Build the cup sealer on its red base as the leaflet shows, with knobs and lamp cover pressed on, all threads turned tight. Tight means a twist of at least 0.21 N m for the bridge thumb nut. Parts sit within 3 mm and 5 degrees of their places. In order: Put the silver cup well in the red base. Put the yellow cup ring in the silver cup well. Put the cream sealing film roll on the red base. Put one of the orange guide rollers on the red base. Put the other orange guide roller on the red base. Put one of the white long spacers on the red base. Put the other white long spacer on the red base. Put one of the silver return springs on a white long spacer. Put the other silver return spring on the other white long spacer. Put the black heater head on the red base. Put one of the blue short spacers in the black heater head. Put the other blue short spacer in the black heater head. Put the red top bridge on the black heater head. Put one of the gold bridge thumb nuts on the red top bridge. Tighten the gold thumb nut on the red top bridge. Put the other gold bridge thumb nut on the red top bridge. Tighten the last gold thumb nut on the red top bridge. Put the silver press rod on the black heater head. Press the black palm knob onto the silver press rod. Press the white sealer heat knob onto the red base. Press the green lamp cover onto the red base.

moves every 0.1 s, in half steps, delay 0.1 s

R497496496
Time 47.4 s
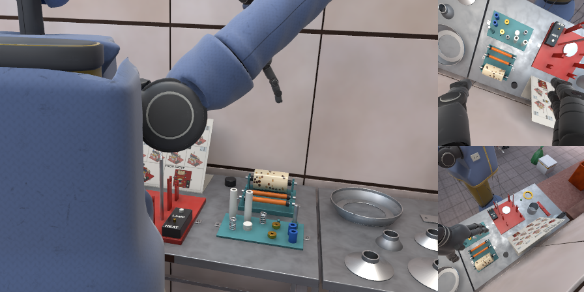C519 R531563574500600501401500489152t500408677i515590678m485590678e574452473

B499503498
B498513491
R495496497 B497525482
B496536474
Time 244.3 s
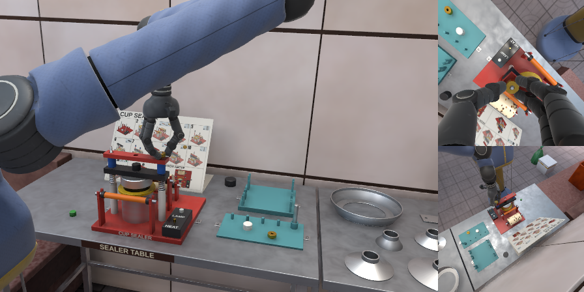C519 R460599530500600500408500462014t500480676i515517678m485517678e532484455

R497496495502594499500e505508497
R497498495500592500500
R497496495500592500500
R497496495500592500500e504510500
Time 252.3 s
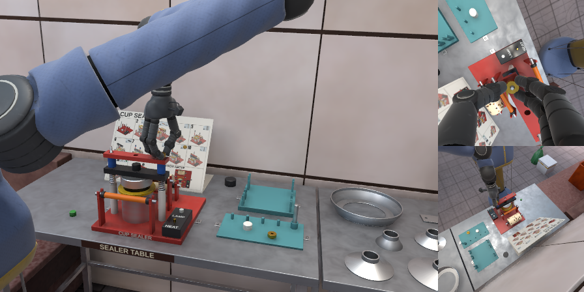C519 R460599531500600500426500433013t500481676i515516678m485517678e532484455

R498496497500592500500
R498496497500592500500
R498496497500592500500e507510496
R496496498500594500500
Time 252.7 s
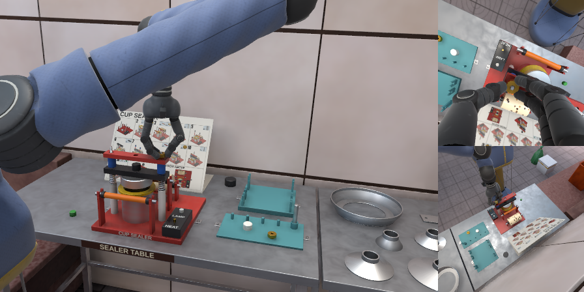C519 R460599530500600501400500497013t500481676i515516678m485517678e533486454

R496496498499594498500
R496496498500592500500e503510501
R496496498502588499500
R496496498502582499500e503510501
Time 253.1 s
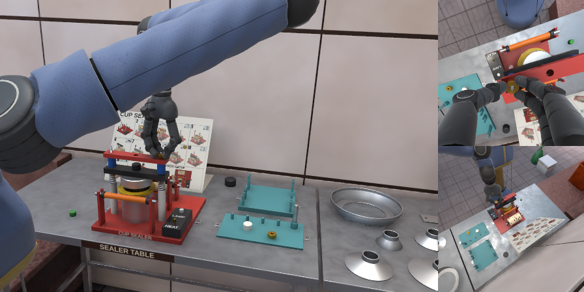C519 R460599530500600501427499569013t500481676i515516678m485517678e534488455

R497496499500572500500
R497496499500558500500
R497496499500536500500e502502499
R497496499500516500500
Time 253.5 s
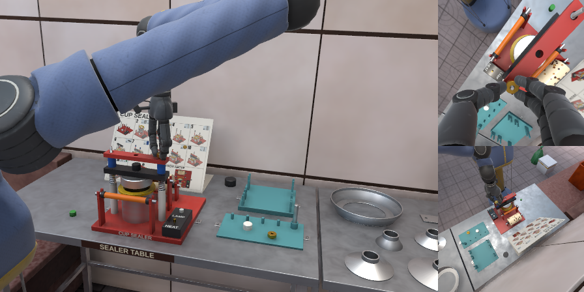C519 R459599529500600501467499594013t500481676i515516677m485517678e534488455

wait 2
Rt500519492i500486495m500484494
Rt500503499i500497499m500497499
Rt500499500i500501500m500501500
R497494499t500498500i500502500m500502500
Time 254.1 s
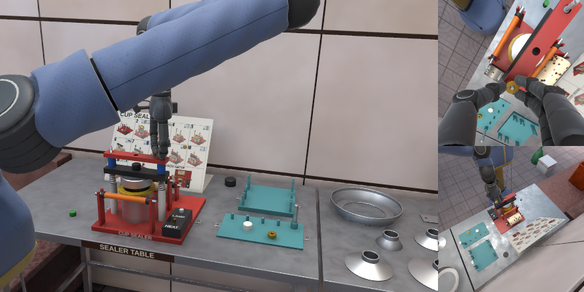C519 R459599530500600501470499595015t500479676i515516678m485518678e534488455

R499482498t500497500i500504500m500503500
R502464499t500495500i500509500m500507500
R512442497500500500500t500493500i500510500m500507500
R528432492500498500500t500496500i500508500e506478454
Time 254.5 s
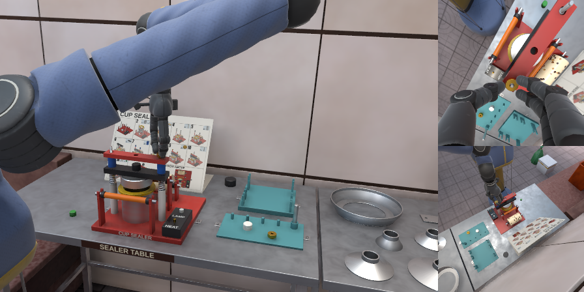C519 R460594530500600501471499596025t500475676i515522678m485523678e534486452

R554468485500490500500i500503500e509480443
R578514482499482498500e522506441
R587542481499478498500e535538447
R585552482499474498500e538552452
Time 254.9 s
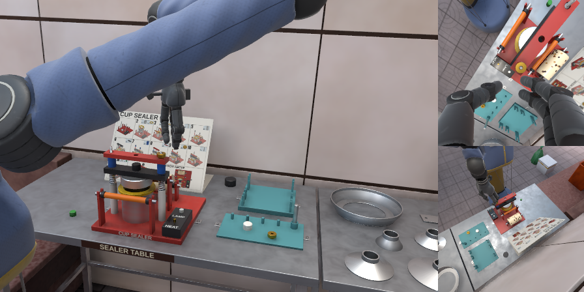C519 R472589527500600501464499593033t500472676i515527678m485527678e537484442

R584554483499474498500e535554454
R581556482501474497500e534556453
R578556482501474497500e531552455
R578556482501474497500e532564456
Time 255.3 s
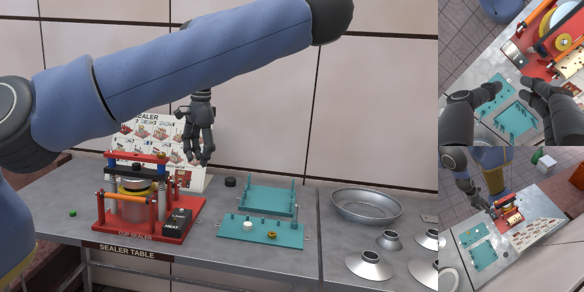C519 R493604523499600501444499583033t500472676i515527678m485527678e546498429

R580556481501474497500
R581556482502474499500
R579558483502474499500
R578558482501474497500e514542465
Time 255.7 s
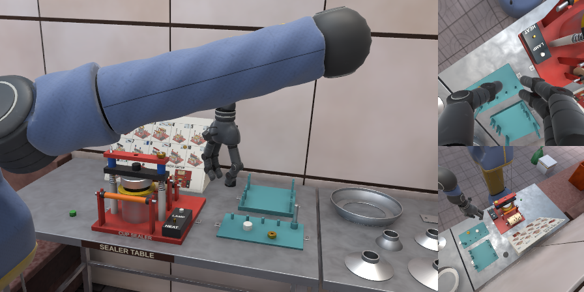C519 R510615520499600501430499572033t500472676i515527678m485527678e550509422

R579556483501474497500e511536469
R579556483501474497500e513548468
R578558482501474497500
R578560482501474497500
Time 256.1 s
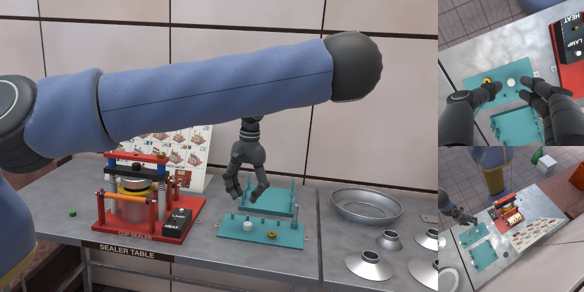C519 R528629517499600500417499556033t500472676i515527678m485527678e553518414

R576562483502478499500
R569560485502482499500
R549546488501488497500
R526530496e503524498
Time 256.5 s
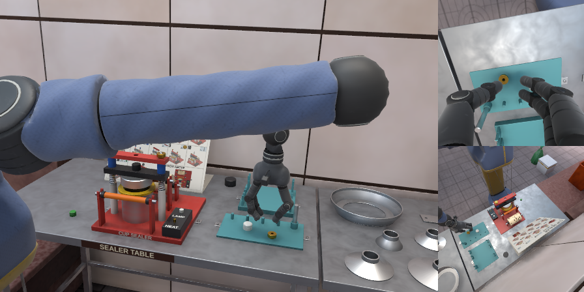C519 R545643513499600500409499541033t500472676i515527678m485527678e555526410

R509512499
hold
hold
hold
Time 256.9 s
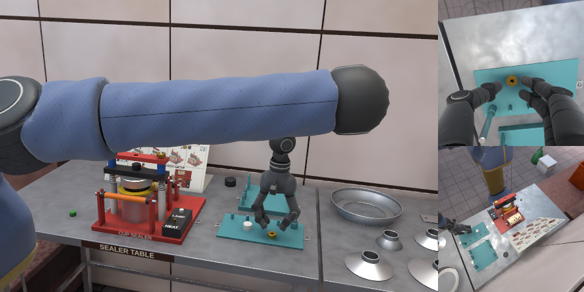C519 R549648513500600500408500539033t500472676i515527678m485527678e555529409

R496508498502500499500e502518499
R496522498e503528498
R498528497e503528501
R499526498e502522503
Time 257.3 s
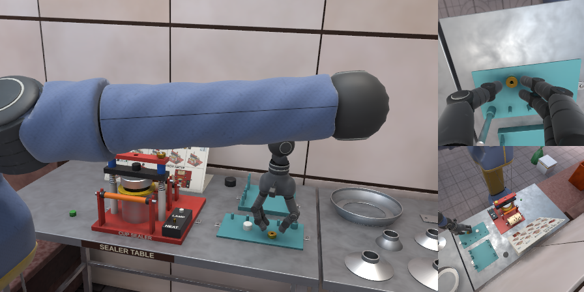C519 R549650512500600501408500539033t500472676i515527678m485527678e556532409

R496522498
R496514498
hold
hold
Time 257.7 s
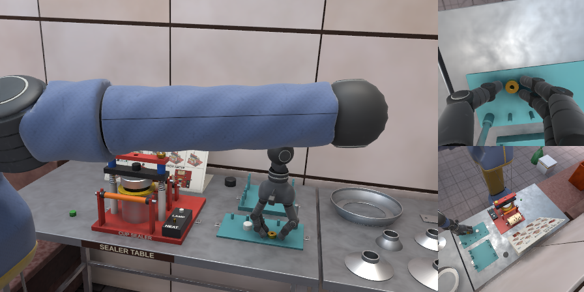C519 R549656512500600501408500539033t500472676i515527678m485527678e556535409

hold
Rt500504500i500496500m500495500
Rt500505500i500495500
Ri500495500m500494500
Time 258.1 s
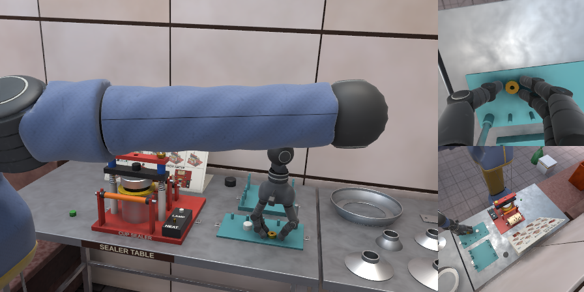C519 R549656512500600501408500539027t500475676i515525678m485524678e556535409

Rt500505500i500495500m500494500
Rt500505500i500495500m500494500
Ri500495500m500494500
Rt500499500i500495500m500499499
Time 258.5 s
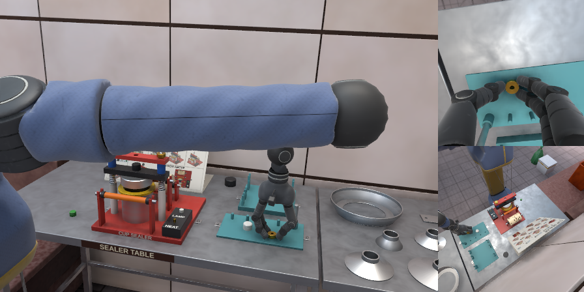C519 R549656512500600501408500539019t500478677i515520678m485520679e556535409

R497498499t500502500i500499500m500497499
Rt500508497i500496498m500494497
Rt500514495i500493497m500490497
R499496498t500516494i500490496m500487496
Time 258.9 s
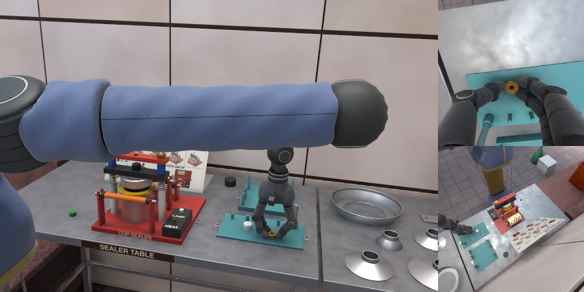C519 R549656512500600501408500539017t500479677i515518678m485519678e556535409

R499480498500498500500
R497460499500496500500i500490496
R493428500500486500500m500488495
R488404500500470500500
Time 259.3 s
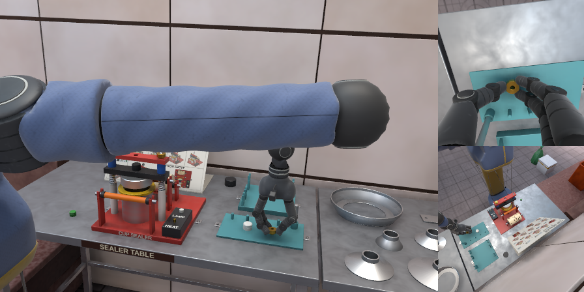C519 R549650512500600501407500537015t500480676i515518678m485518678e556535408

R481396503500452500500
R473402505499442498500e497470502
R471420506499446498500e495458510
R469428507497448499500e494450513
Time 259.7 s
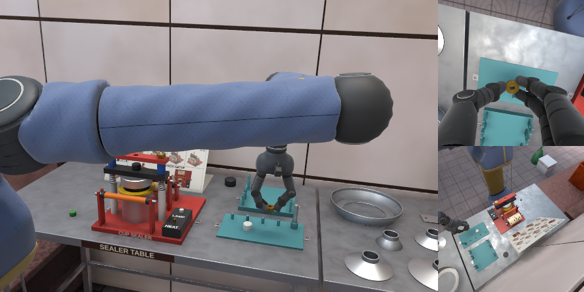C519 R545631513500600502400500503015t500480676i515517678m485518678e556532405

R470440505497456499500e494452513
R461446506498452501500e492454514
R447436510500440500500e490448518
R436434512500432500500e488444522
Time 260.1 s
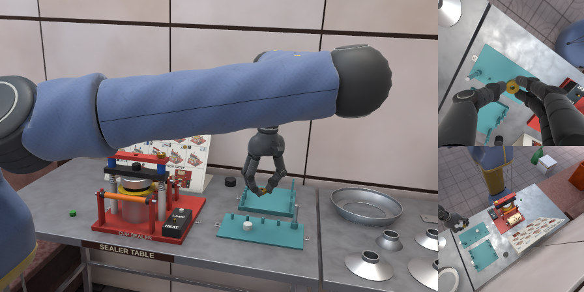C519 R536616515501600502409501458015t500480676i515517678m485518678e554518409

R428438512500430500500e486448527
R421446517500432500500e487454532
R418454516498432501500e486456537
R415462515498432501500e485460540
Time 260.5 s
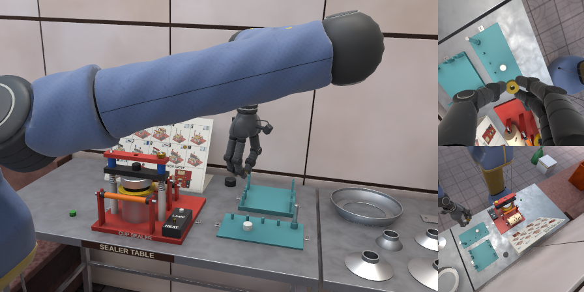C519 R521605518501600502438502422015t500480676i515517678m485518678e551509413

R412468518500432500500e481452541
R409470517500432500500e477448543
R409470517498430501500e477452543
R410470519499430503500e477460543
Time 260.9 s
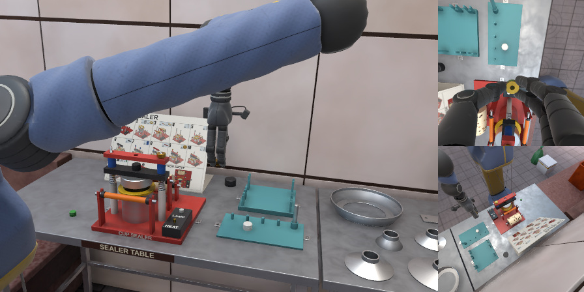C519 R502599522501600501486501401015t500480676i515517678m485518678e546496423

R412472518501432502500e476462544
R412472518501432502500e474462545
R409472517501432502500e470462547
R409472517500432500500e467462549
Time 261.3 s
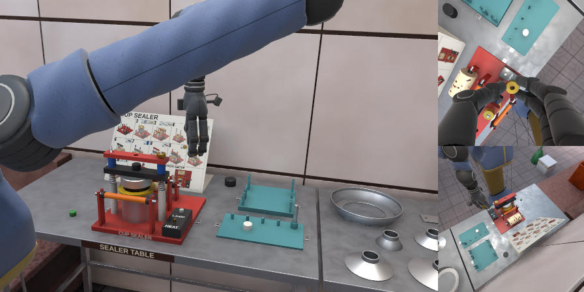C519 R483593526501600501538501408015t500480676i515517678m485518678e540485434

R410472519498432501500e465462550
R410472519499430503500e467472549
R410472519501430502500e470480550
R409472517501432502500
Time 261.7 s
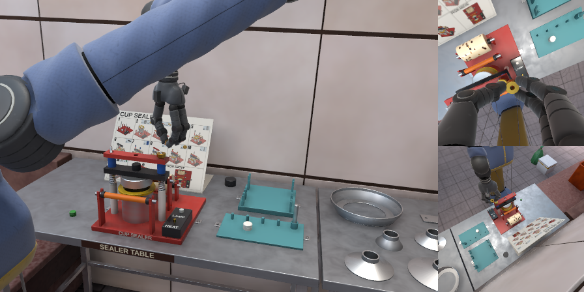C519 R463588529501600501580500440015t500480676i515517678m485518678e531476446

R410472519498432501500
R409476517498432501500
R407480518501432502500e451468550
R407484518501432502500e448468549
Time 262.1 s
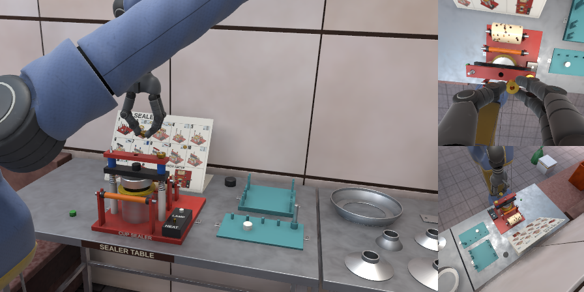C519 R441582534501600501600499496015t500480676i515517678m485518678e517466462

R405490517500432500500e445476556
R407512518500440500500e448490564
R415536518499454503500e451504569
R437546513499470503500
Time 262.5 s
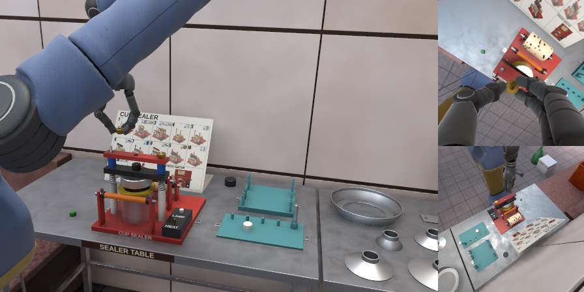C519 R423584537501600501593498537015t500480676i515517678m485518678e506461472

R470542505501486502500
R492526498
R498508497
hold
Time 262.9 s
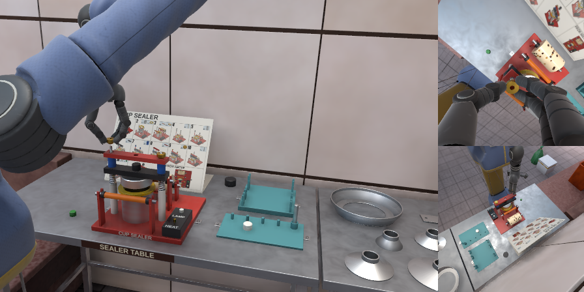C519 R417592539501600501589499546015t500480676i515517678m485518678e501464481

hold
hold
R497504499
R498512501498502501500
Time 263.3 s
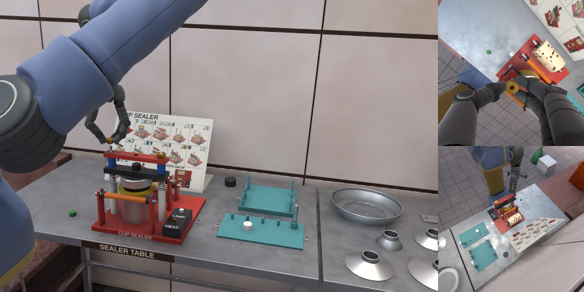C519 R417592539500600501589499546015t500480676i515517678m485518678e501464482

R498516501
R497516499
R496516498
R496514498
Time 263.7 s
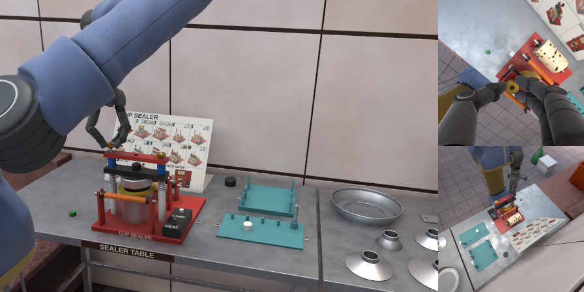C519 R417596539500600500589500545015t500480676i515517678m485518678e501467484

R497508499
R497502499502506499500
R497498499502540499500e504504500
R496498500500578500500
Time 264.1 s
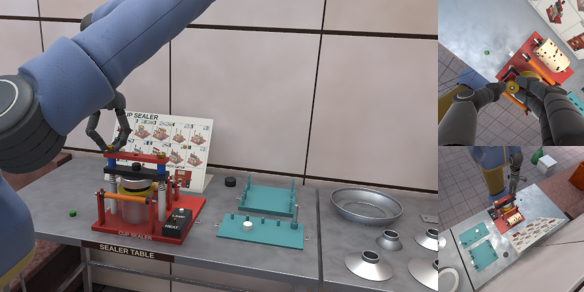C519 R417598539500600501592499539015t500480676i515517677m485518678e501468485

R496498500501594502500e512518504
R498498501501594502500
R498498501500594500500e512518504
R498498501500596500500
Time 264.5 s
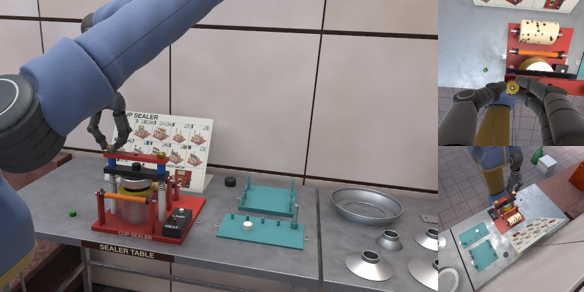C519 R417598540500600501596501471015t500481676i515517677m485518678e503470486

R497498499500596500500e511516503
R499498498500596500500
R499498498500596500500e509516504
R499498498500594500500
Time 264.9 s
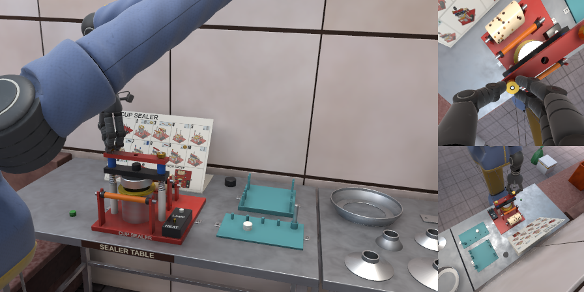C519 R417598540500600501551501414015t500481676i515518677m485518678e504473487

R499498498500594500500m500489497e510516501
R499498498500596500500
R498498497502596499500e510516501
R498498497500594500500
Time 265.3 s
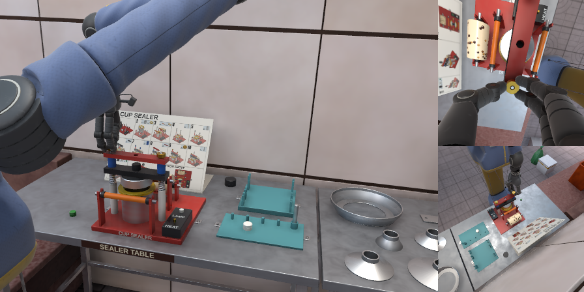C519 R418598540500600501472501404014t500481676i515518677m485518678e506477487

R498498497500596500500e511514503
R498498497500596500500
R496498498500594500500e508514502
R496498498500594500500
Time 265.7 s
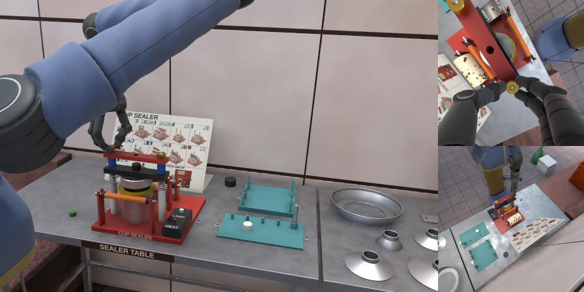C519 R418598540500600501420500440014t500480676i515517677m485518678e508479488

R495498496500594500500e508514502
R495498496500594500500
R495498496500592500500
R496498498500592500500e507514500
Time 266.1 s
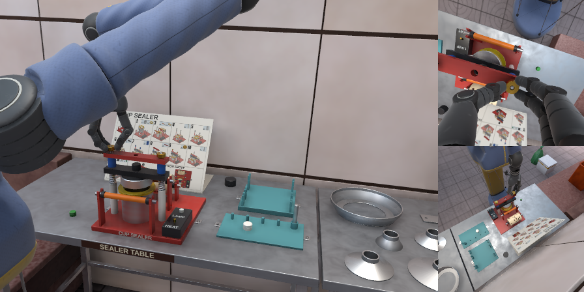C519 R418598539500600501400500507014t500480676i515517677m485517678e509481488

R495498496500592500500
R495498496500590500500e506512501
R494498499500590500500
R493498497500592500500e507514503
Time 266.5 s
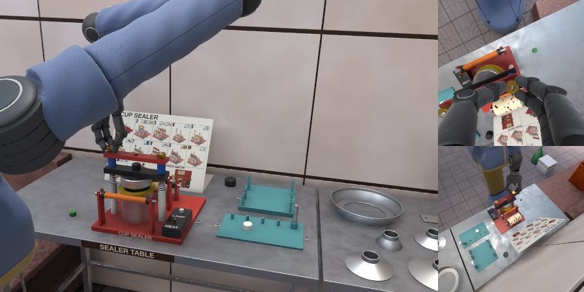C519 R418598539500600501428499570014t500480676i515517677m485517678e510483488

R494498499500592500500
R494496499500584500500e508514502
R494496499501552502500
R496498498501518502500
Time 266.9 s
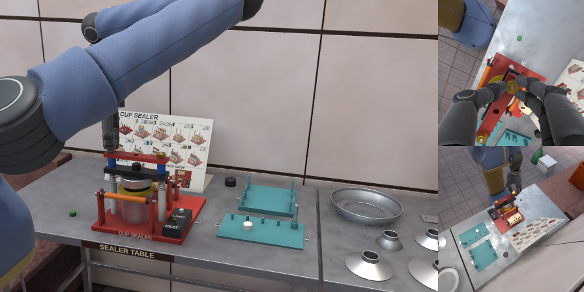C519 R418598539500600501487499599014t500480676i515517677m485518678e510486489

hold
hold
Rt500507497i500495498m500495498e496490498
Rt500501500i500500501m500499500e492480495
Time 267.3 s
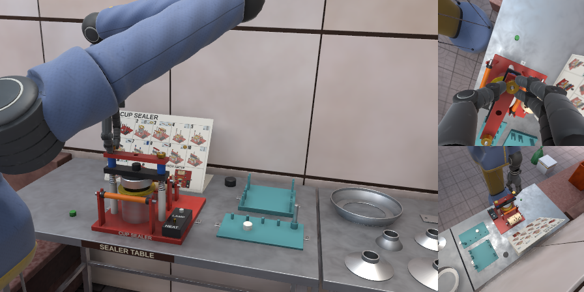C519 R418598539499600501488499599014t500480676i515517677m485518678e511486489

R494494499t500498500i500502500m500501500e489472490
R497490499500494500500t500497500i500503500m500503500e487464487
R496490498500460500500t500497500i500504500m500504500e495482492
R497492499500426500500t500495500i500506500m500507500e498492494
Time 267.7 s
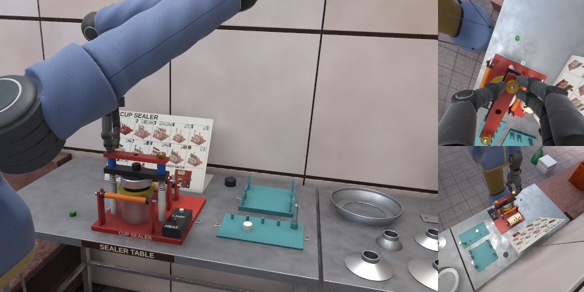C519 R417597539500600501482499598020t500477677i515520678m485521679e508480488

R500496500500412500500t500496500m500506499e499492494
R502498499500408500500m500504499
R500498500500408500500m500501500e500494496
R498498501502408499500
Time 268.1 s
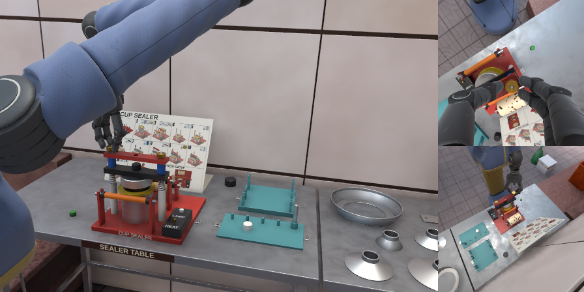C519 R418597539499600501424499566030t500473677i515525678m485526678e508478487

R498496501502408499500e497492495
R500498500499408498500m500499500
R498498501499406498500e496492498
R496496500500408500500
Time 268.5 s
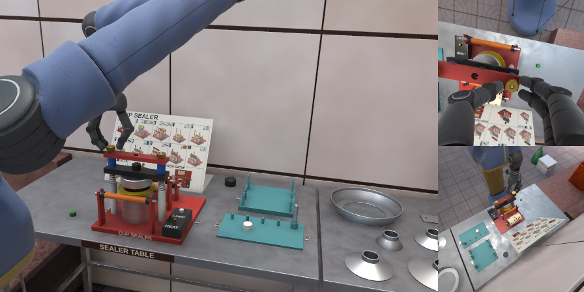C519 R418597539500600501400500500030t500473677i515525678m485526678e506475486

R497496499500410500500e498492497
R499498498500410500500e503504501
R497498499500410500500
R496498500500408500500
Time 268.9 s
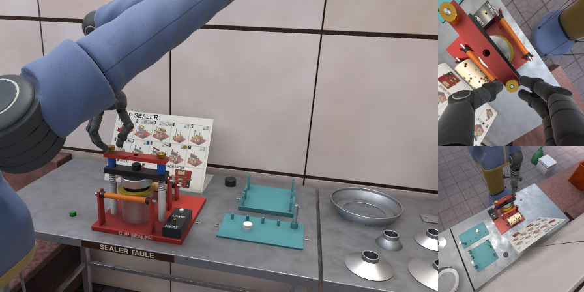C519 R418597540500600500429500429030t500473677i515525678m485526678e506474486

R496498500502408499500
R494498499502408499500e496492498
R496496498500408500500
R494496499500408500500e495490496
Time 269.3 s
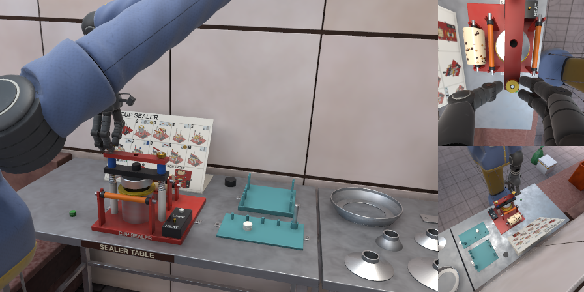C519 R418597540500600501484501401030t500473677i515525678m485526678e505473486

R496498498500408500500
R496498498500408500500e493490497
R496498498502408499500
R496496498502406499500
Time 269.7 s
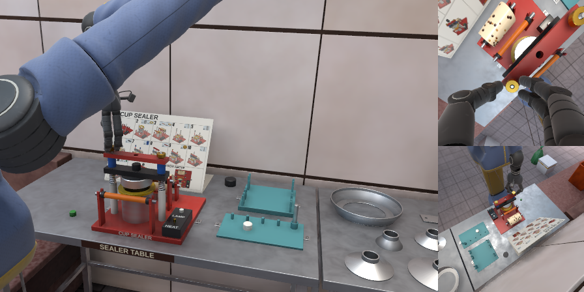C519 R417597540500600501552501414030t500473677i515525678m485526678e503470485

R496498498500408500500e495492496
R496498498500408500500
R495496496500408500500
R498496497500408500500e494488494
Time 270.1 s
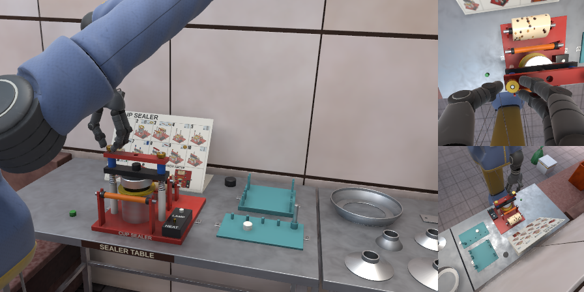C519 R417597540500600501595501469030t500473677i515525678m485526678e501467484

R498498497500408500500
R498498497500406500500
R498498497502406499500e494490494
R498496497502408499500
